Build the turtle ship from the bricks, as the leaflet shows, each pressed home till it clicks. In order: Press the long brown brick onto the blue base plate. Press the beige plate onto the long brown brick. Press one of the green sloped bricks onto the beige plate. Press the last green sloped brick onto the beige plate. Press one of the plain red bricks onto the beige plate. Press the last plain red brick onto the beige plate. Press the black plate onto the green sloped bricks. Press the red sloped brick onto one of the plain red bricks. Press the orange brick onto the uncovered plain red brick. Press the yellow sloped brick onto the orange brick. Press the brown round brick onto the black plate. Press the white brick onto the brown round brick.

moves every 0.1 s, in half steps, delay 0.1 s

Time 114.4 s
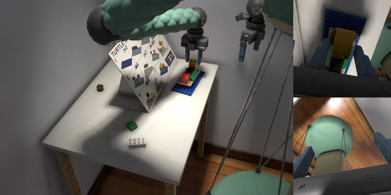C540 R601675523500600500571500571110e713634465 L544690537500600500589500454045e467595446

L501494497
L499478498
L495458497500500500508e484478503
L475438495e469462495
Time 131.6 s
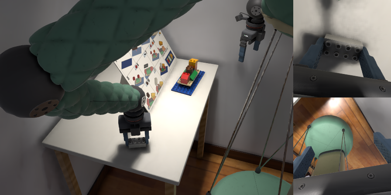C540 R601674522500600500570500571110e713634465 L480705432500600500600500507062e449565343

L528436539500508500500e487486517
L540452565498510501500e483506545
L552470584498514501500e486530568
L559480592500516500500e488540580
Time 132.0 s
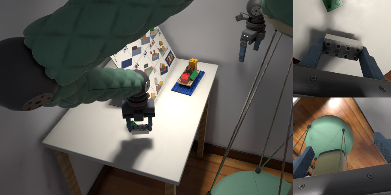C540 R601674522500600500571500571110e713633465 L487694442500600500600500501062e447566351

L559482590500516500500
L559480590500514500500
L558480588500514500500
L560482588500514500500e497532594
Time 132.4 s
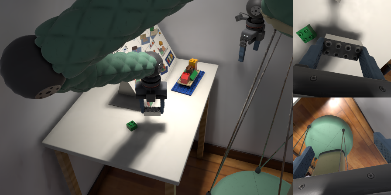C540 R601674522500600500570500571110e713634465 L499691462500600500599500490062e445575369

L558482588500514500500e500530597
L557480591500516500500e502528598
L556482589500516500500e506528597
L556482589502514499500e511524597
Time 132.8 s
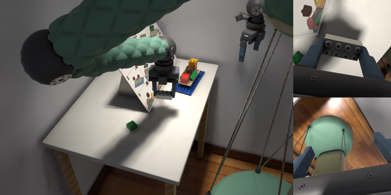C540 R601675522500600500570500571110e713634465 L511687481500600500598500479062e446581390

L559480590502514499500e514522603
L558480588500516500500
L559482590500516500500
L559480590500514500500
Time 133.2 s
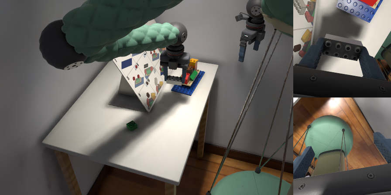C540 R601675522500600500571500571110e713634465 L523684500500600500595500468062e450586411

L556480589501514502500e527510603
L556482587503514501500e530506600
L554486581500514500500e532506593
L537500557500510500500
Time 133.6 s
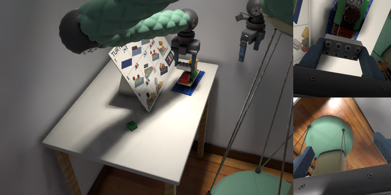C540 R601674522500600500571500571110e713633465 L533681517500600500591500459062e454588428

L520514529502506499500
L509512510
hold
L499498496500500500500
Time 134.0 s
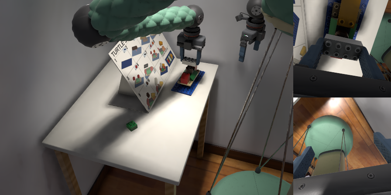C540 R601675523500600500570500571110e713633465 L539683526500600500589500454062e459590437

hold
hold
hold
hold
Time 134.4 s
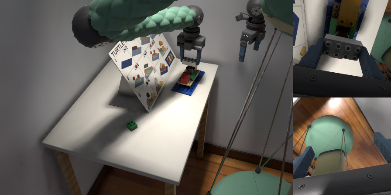C540 R601675522500600500571500571110e713633465 L539683526500600500589500454062e459590437

L499498496
hold
hold
hold
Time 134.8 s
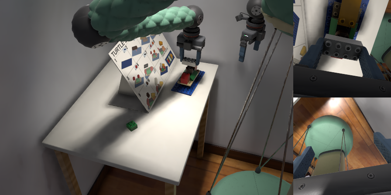C540 R601675522500600500571500571110e713633465 L539683526500600500589500454062e459590436

L500506500
L501512502500498500500
L500518500
L499518498
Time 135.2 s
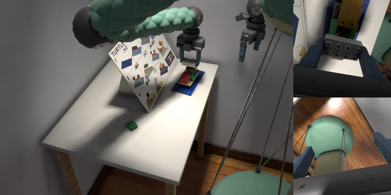C540 R601675522500600500570500571110e713633465 L539685526500600500589500455062e460591436

L501514497
L502506499
L499502498
L497500497
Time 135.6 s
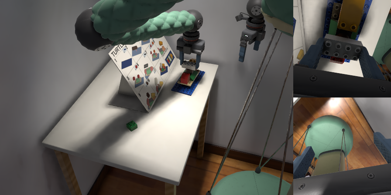C540 R601675522500600500570500571110e713633465 L539688526500600500589500455062e461592436

L499500496
L503502495
L503508497
L501516497
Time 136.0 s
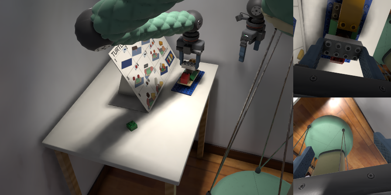C540 R601675522500600500570500571110e713633465 L539688526500600500589500455062e461593436

L501522497
L501528497
hold
hold
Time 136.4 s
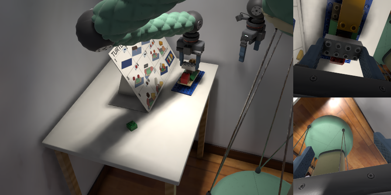C540 R602674522500600500570500571110e713633465 L539689526500600500589500455062e461593436

hold
hold
L501516497
L501504497
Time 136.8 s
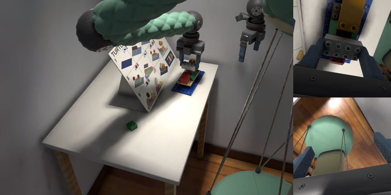C540 R601675522500600500570500571110e712634465 L539689526500600500589500455062e461593436

L501500497
L501498497500500500515e498494507
hold
hold
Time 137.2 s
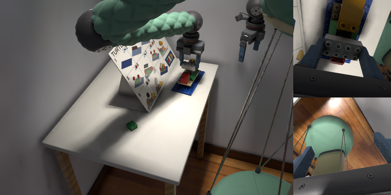C540 R601675523500600500571500571110e713634465 L539689526500600500589500455073e461592437

L501496497
L501494497
L499478498
L503456495500500500513
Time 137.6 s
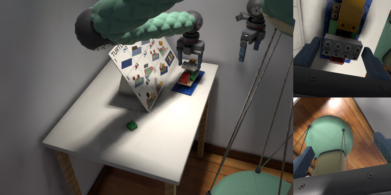C540 R601674522500600500571500571110e713634465 L539688526500600500589500455077e460592437

L515432481
L529422461
L545424443e483482487
L557438429e491492486
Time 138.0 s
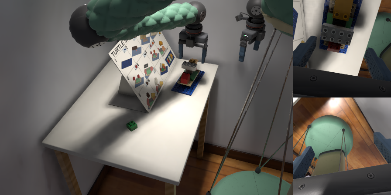C540 R601675523500600500570500571110e713633465 L543674520500600500589500455090e456588434

L561444423e495500485
L557452429e498506488
L543474446
L527498466
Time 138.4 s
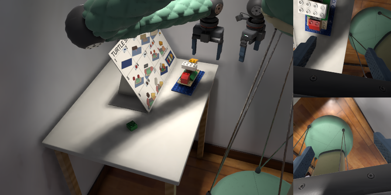C540 R601675522500600500570500571110e713634465 L555663505500600500589500455090e456589431

L513506483
hold
hold
L501498497
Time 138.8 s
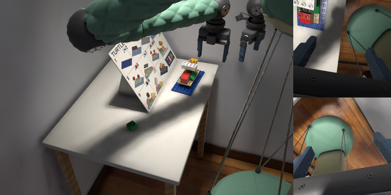C540 R601675522500600500570500571110e713634465 L557664503500600500589500455090e457590431

hold
hold
hold
hold
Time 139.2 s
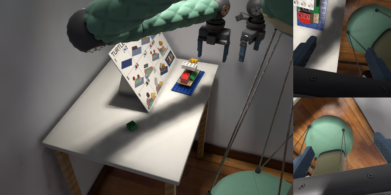C540 R601675522500600500570500571110e713634465 L557664502500600500589500455090e457590431

hold
hold
hold
hold
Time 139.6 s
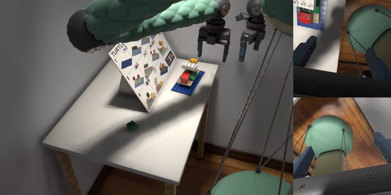C540 R601675522500600500570500571110e713634465 L557664502500600500589500455090e457590431

done
